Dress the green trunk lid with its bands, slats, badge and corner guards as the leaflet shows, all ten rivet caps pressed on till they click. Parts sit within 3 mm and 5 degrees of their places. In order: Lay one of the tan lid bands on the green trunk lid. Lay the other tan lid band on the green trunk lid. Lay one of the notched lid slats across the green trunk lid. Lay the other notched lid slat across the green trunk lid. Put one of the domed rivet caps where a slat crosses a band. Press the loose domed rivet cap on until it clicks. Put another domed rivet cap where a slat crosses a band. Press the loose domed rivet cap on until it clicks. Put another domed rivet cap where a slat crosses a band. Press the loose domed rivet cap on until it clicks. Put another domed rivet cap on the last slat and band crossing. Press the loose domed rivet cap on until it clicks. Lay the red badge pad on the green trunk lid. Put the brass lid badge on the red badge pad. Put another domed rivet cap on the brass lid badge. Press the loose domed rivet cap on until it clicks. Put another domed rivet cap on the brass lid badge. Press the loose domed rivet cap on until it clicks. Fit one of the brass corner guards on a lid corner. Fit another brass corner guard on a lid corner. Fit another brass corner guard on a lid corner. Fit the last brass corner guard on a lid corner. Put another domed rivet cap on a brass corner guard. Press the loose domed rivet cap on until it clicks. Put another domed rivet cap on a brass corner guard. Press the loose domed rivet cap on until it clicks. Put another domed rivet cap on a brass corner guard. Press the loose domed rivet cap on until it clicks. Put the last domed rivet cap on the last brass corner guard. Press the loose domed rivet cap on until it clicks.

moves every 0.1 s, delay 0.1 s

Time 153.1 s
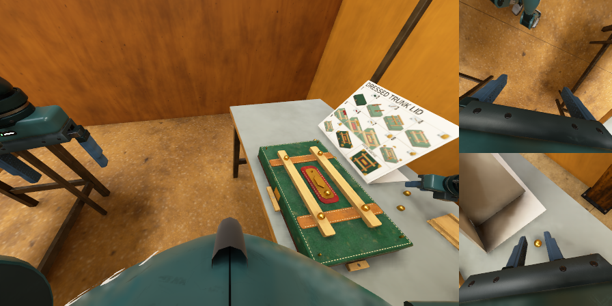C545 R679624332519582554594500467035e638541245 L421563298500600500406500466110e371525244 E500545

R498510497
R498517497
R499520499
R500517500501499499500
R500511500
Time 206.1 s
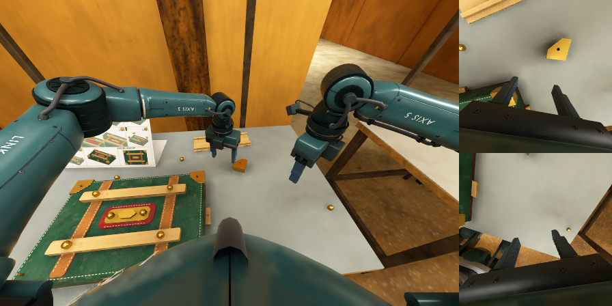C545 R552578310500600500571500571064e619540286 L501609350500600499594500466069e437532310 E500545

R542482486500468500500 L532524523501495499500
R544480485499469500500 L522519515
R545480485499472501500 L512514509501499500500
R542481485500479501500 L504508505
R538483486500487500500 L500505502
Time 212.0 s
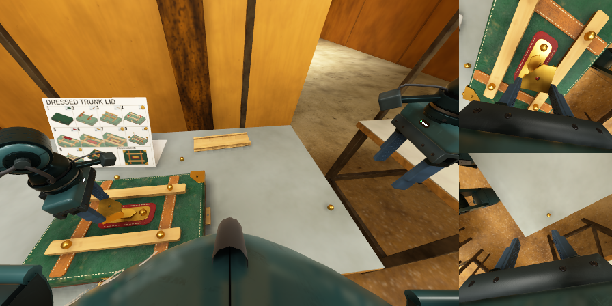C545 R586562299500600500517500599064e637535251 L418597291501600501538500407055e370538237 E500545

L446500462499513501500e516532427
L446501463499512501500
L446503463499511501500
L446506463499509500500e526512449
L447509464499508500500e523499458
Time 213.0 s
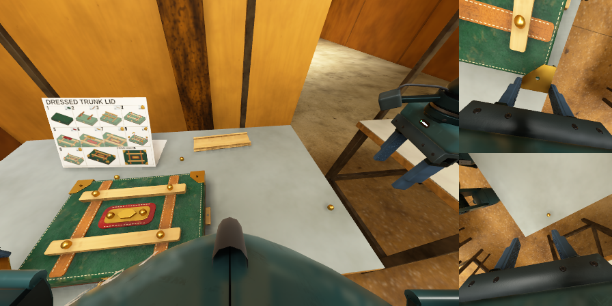C545 R586562299500600500517500599064e637535251 L374606260500600500511500401055e387551186 E500545

L498505499
hold
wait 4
L501501501
L501503501500500499500
L501504502
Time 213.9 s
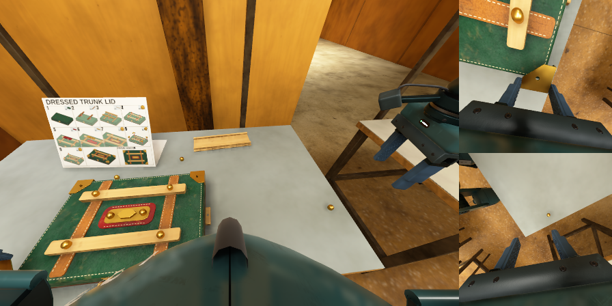C545 R586562299500600500517500599064e637535251 L373608259500600500511500401055e387551185 E500545

L501505502
L501505501500501500500
L500505500
L500506500
L500506501
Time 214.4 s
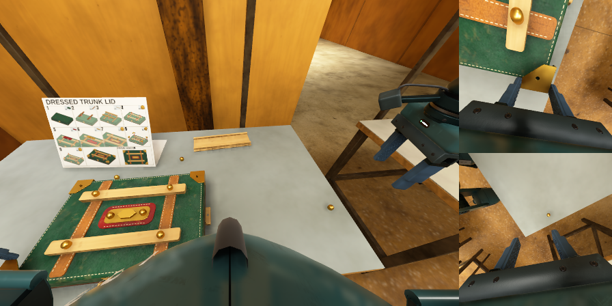C545 R586562299500600500517500599064e637535251 L373611260501600500511500401055e387551186 E500545

L500505501e500503501
L500505500e500503502
L501505500e500503502
L501505501
L501505501
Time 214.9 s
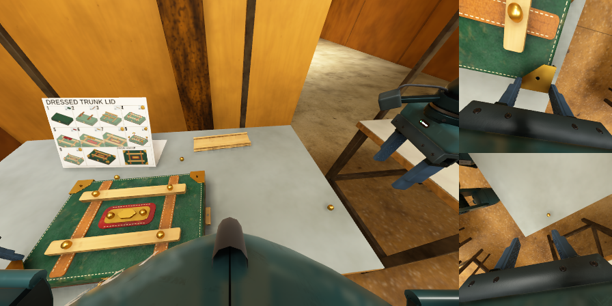C545 R586562299500600500517500599064e637535251 L373614260501600500511500401055e386552186 E500545

L500506500
L500506500
L500505500
L500504500
hold
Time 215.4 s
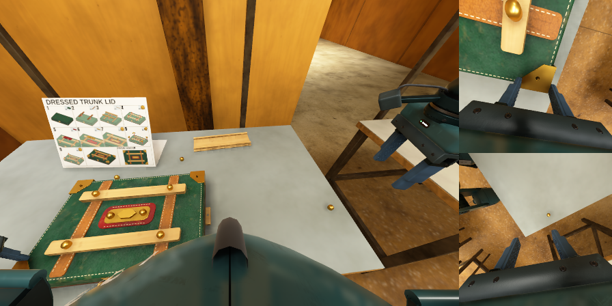C545 R586562299500600500517500599064e637535251 L374617260501600500510500401055e386552187 E500545

hold
hold
L500500500500500500510
L500500500500500500509
hold
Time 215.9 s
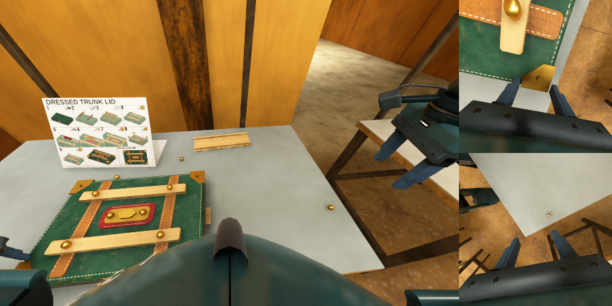C545 R586562299500600500517500599064e637535251 L373618260501600500511500401064e386552187 E500545

hold
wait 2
L500493502
L498487506
L493483520e488500518
L488483535500500500470e480499531
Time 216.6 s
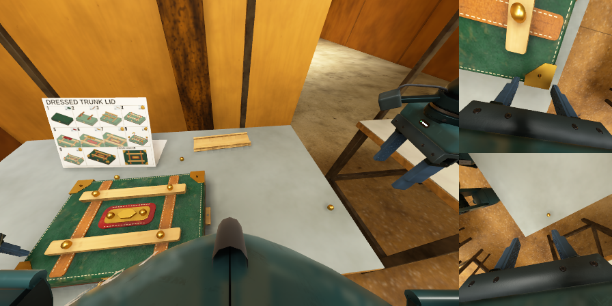C545 R586562299500600500517500599064e637535251 L373615261501600500510500401064e385551188 E500545

L485489549e474495545
L483497555e474491553
L482502557e477487557
L482503557
L482504557
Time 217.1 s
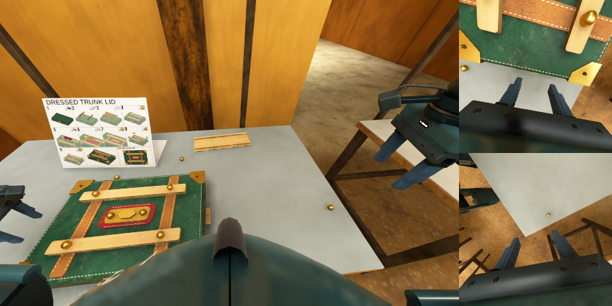C545 R586563299500600500517500599064e637535251 L364611288501600499510499401049e373548211 E500545

L481504557501499501500
L481504557
L482505556
L482507557
L483512554500500500500
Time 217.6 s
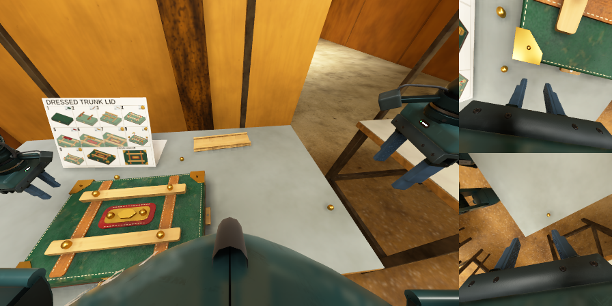C545 R586562299500600500517500599064e637535251 L354613318500600500512500401034e370536244 E500545

L486520543
L490526530
L494525516
L497519506
L498511501
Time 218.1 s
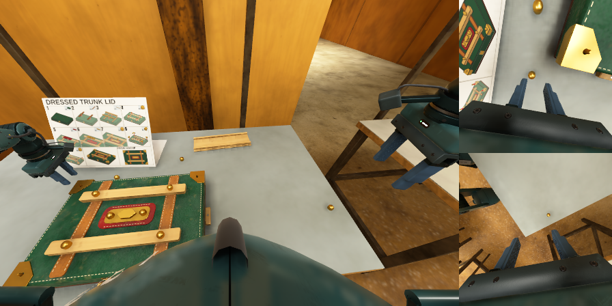C545 R586562299500600500517500599064e637535251 L349624335500600499512499401034e380540272 E500545

L499505500
hold
hold
hold
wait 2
L501504503
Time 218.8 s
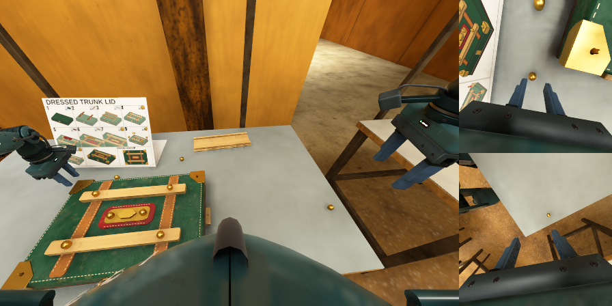C545 R586562299500600500517500599064e637535251 L349626335500600500512500401034e381542273 E500545

L501510506
R500500500 L502517505
L501521503
L500518501501500500500
L500511501
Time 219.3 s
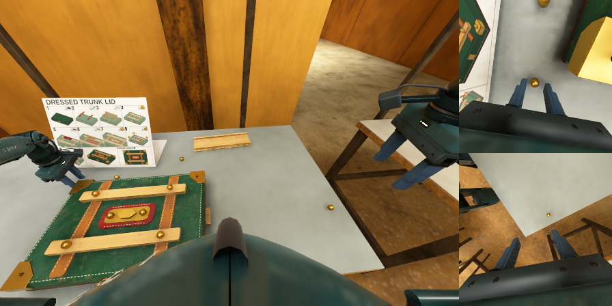C545 R586562299500600500517500599064e637535251 L349633337500600500512500401034e384547277 E500545

L499505500
hold
hold
L501500500500500500466
hold
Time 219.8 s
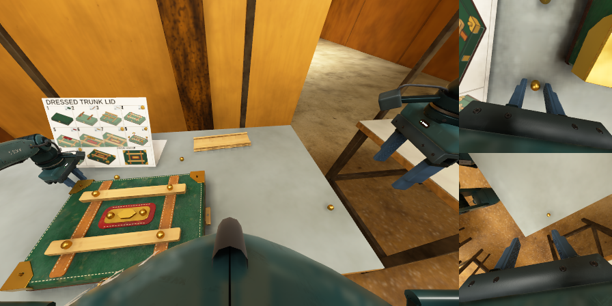C545 R586562299500600500517500599064e637535251 L349635337500600500512500401034e385549278 E500545

hold
hold
hold
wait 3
L500494500
L501486500
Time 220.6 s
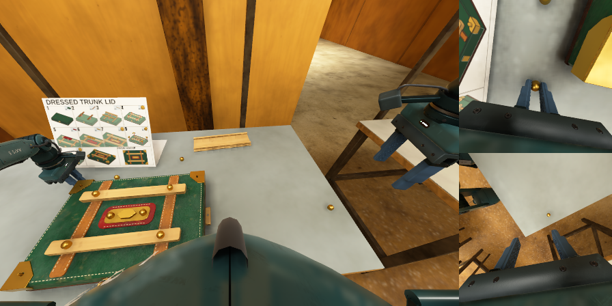C545 R586562299500600500517500599064e637535251 L349635337500600500512500401018e385549278 E500545

L503473498
L506464495
L512458490
L520458486
L528463481
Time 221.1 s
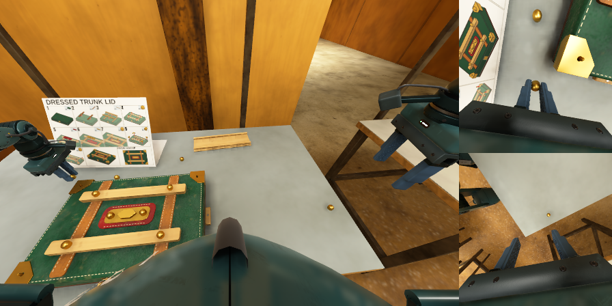C545 R586562299500600500517500599064e637535251 L353618334500600501512501401018e379539269 E500545

L532471478499500500500
L532481478
L529491481
L520501487
L511507493
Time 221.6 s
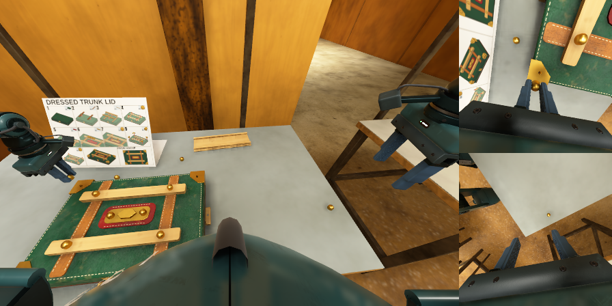C545 R586562299500600500517500599064e637535251 L368607324500600500512500401018e372534252 E500545

L504507497
L501504499
L500501500
hold
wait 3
L501503501
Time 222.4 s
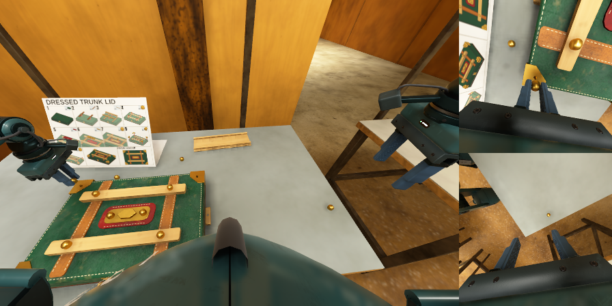C545 R586562299500600500517500599064e637535251 L370610323500600500512500401018e371535250 E500545

L503506501
L503509501
L502510500
L500511500
L500510500
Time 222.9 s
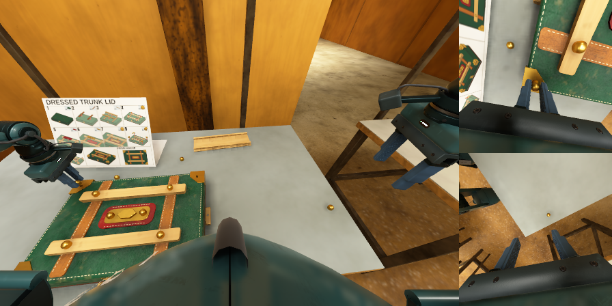C545 R586562299500600500517500599064e637535251 L371613323500600500512500401018e372535251 E500545

L500508500
L500505500
hold
hold
L500500500500500500510
L500500500500500500508
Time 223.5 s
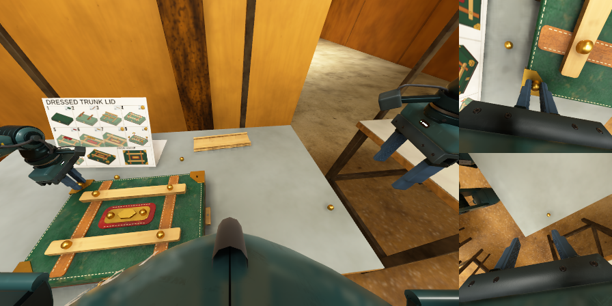C545 R586562299500600500517500599064e637535251 L371616323500600500512500401018e372535252 E500545

hold
hold
L500499500
L500496500
L499492500
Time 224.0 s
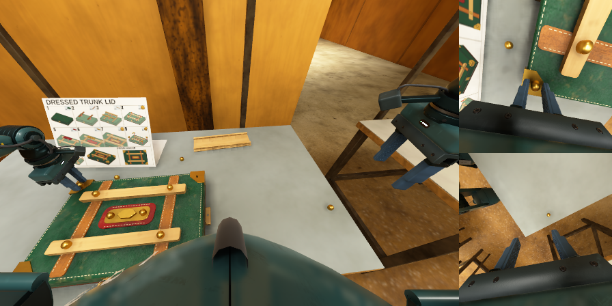C545 R586562299500600500517500599064e637535251 L371616323500600500512500401026e372535252 E500545

L499491500
L499493500500500500474
L500496500
L500498500
hold
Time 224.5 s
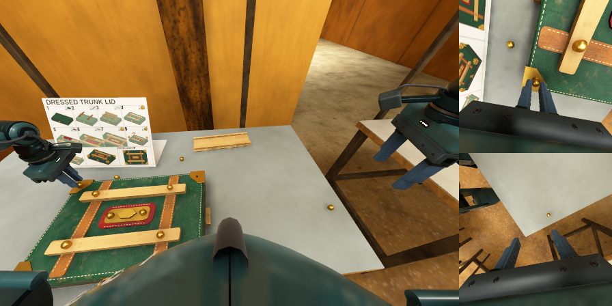C545 R586562299500600500517500599064e637535251 L371613323500600500512500401011e372535251 E500545

L500501500
L500505500
L500510500
L500512500
L499515500
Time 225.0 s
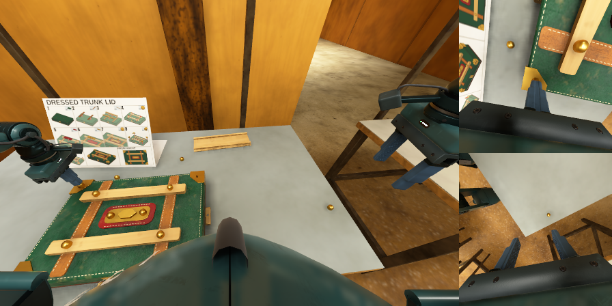C545 R586563299500600500517500599064e637535251 L370614324500600500512500401000e371535252 E500545

L499516500
hold
hold
L500508500
L500500502500499500500
L505491512500491500500
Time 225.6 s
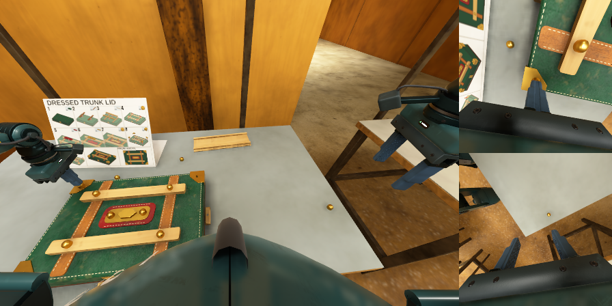C545 R586563299500600500517500599064e637535251 L370614324500600500512500401000e371535253 E500545

L510484523501482500535
L514490531501474500500
L515502534500469499500
L515514534500467499500
L515520533500468500500e519503537
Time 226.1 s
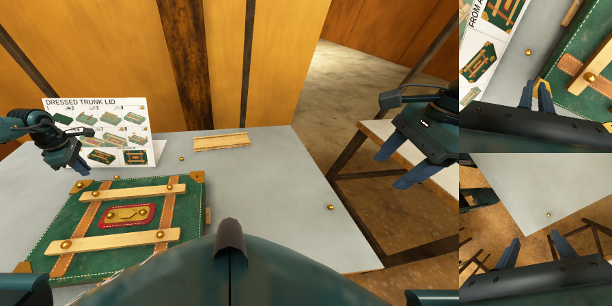C545 R586562299500600500517500599064e637535251 L375610335500600500544500410016e375534263 E500545

L512525526500472500500e519505533
L508527519500479500500
L504525510500488500500
L502519505
L501511502501499500500
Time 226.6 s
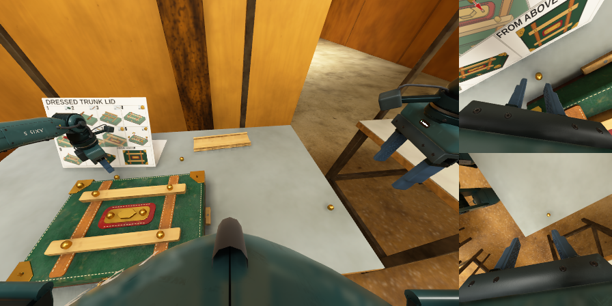C545 R586562299500600500517500599064e637535251 L381623347500600499578499437035e384537278 E500545

L500505501
hold
hold
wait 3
L502504496
L504509494
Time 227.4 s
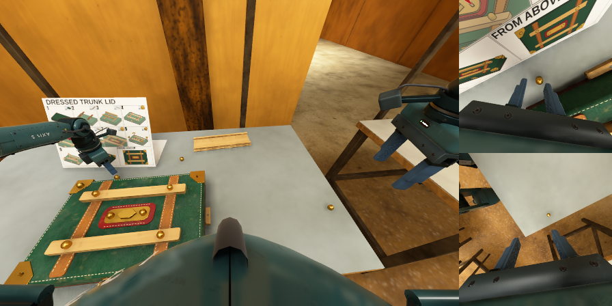C545 R586562299500600500517500599064e637535251 L381626347500600500579500438035e385539279 E500545

L504516493
L502520496
L501518498
L501513500
hold
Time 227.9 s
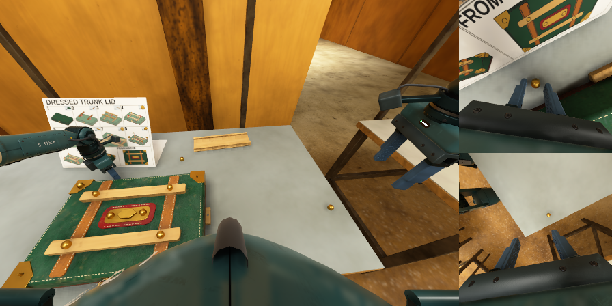C545 R586562299500600500517500599064e637535251 L382633345500600500579500438035e385542279 E500545

L500502500
hold
L500500500500500500465
L500500500
hold
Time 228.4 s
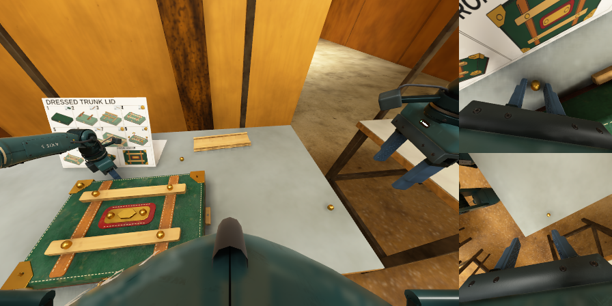C545 R586562299500600500517500599064e637535251 L382635345500600500579500438031e385543279 E500545

hold
hold
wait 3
L500493500
L500483500
L500467499
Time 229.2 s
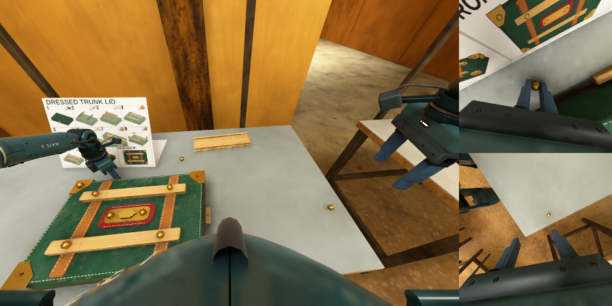C545 R586562299500600500517500599064e637535251 L382634345500600500578500438017e385542279 E500545

L500456495
L499449484
L498451471
L497462457
L496475446
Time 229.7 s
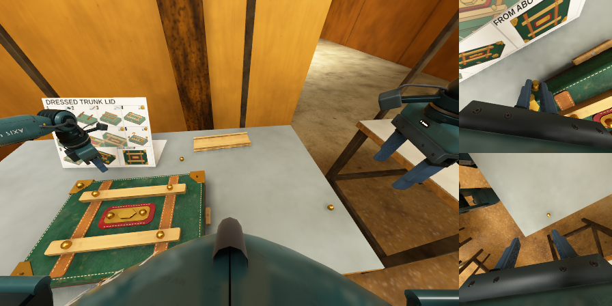C545 R586562299500600500517500599064e637535251 L382612339500600501579500438017e378533267 E500545

L496490440
L495497437499500500500
L495503437
L496505437e500524435
L496506437e506526434
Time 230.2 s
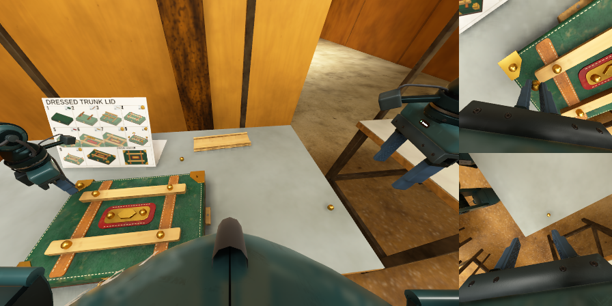C545 R586562299500600500517500599064e637535251 L380606309500600501579500438017e370539235 E500545

L496506438e513526435
L495506437e519520437
L496505438e525517438
L496505444e527512445
L497504454e526508457
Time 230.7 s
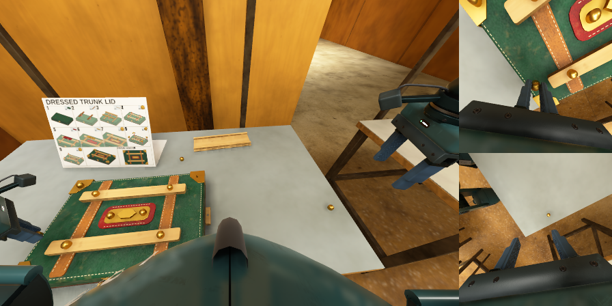C545 R586562299500600500517500599064e637535251 L378608276500600501578500438017e378550201 E500545

L498503467
L498502478
L499501489
hold
L500500499
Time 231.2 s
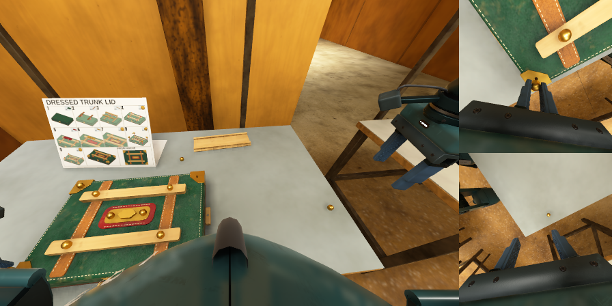C545 R586563299500600500517500599064e637535251 L377610261500600500578500438017e387553186 E500545

hold
hold
L500500500500500501500
hold
hold
hold
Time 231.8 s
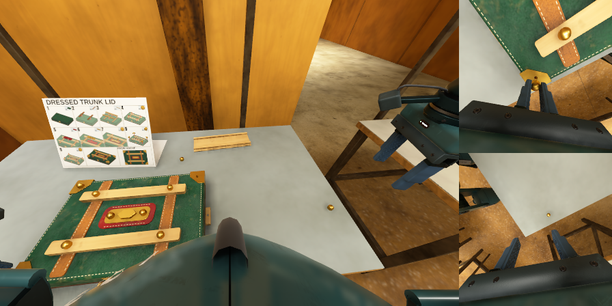C545 R586563299500600500517500599064e637535251 L377610260500600500578500438017e387552186 E500545

L501503501
L501506501
L501509501
L500510501
L500509501e500504501
L500509500
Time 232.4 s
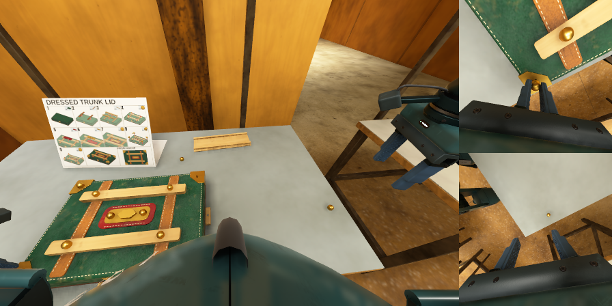C545 R586563299500600500517500599064e637535251 L378613261500600500578500438017e387552186 E500545

L500507500
L500505500
hold
hold
L500501500500500500510
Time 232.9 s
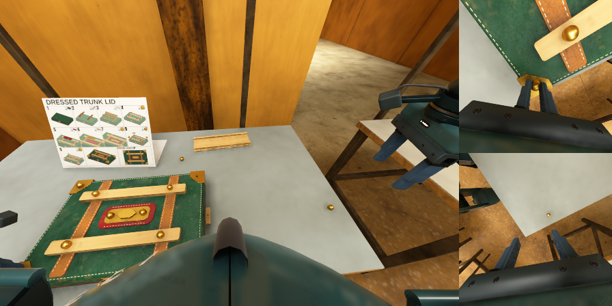C545 R586562299500600500517500599064e637535251 L378616261500600500578500438017e387553186 E500545

L500501500500500500508
hold
hold
L500499500
L500495500
L499492499
